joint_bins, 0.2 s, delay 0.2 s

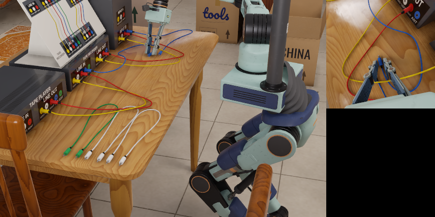R joints 68 88 95 90 -65 85 -66, 534 -102 784, 1 42 -91, 100 -3 0, 21. Torso joints 213. Base. Camera -494 1634 1571, 43 -77 -47, -88 -48 -1

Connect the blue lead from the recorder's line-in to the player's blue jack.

128 128 128 127 128 129 128 1 128 128 128 128
